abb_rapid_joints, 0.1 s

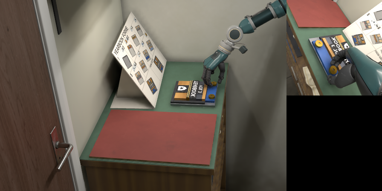R joints 84 105 -113 109 104 -30 -35, 362 -433 40, 0 1 -100, 91 42 0, 30, tips 15 24 125, 24 69 125, 6 70 126, -10 40 66, -21 39 59. Torso joints 734. Base. Camera 475 1349 1096, 9 -85 -52, -99 -6 -9
MoveAbsJ [84.5,105.0,-112.6,109.4,104.3,-29.9,-35.0], vmax, fine, tool0;
g_MoveTo 29.8;
Set_thumb [14.9,24.4,124.7];
Set_index [23.9,68.7,125.1];
Set_middle [6.5,69.7,126.4];
Set_ring [-9.8,39.8,66.1];
Set_little [-21.4,38.7,59.5];
Set_torso [734.1];
Set_base [0.0,0.0,0.0];

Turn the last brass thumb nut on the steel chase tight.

MoveAbsJ [88.9,101.9,-114.5,103.0,119.7,-41.2,-62.2], vmax, fine, tool0;
g_MoveTo 33.2;
Set_thumb [14.8,24.2,124.2];
Set_index [23.9,68.5,125.1];
Set_middle [7.2,77.1,127.9];
Set_ring [-9.8,39.8,66.2];
Set_little [-21.2,38.8,59.6];
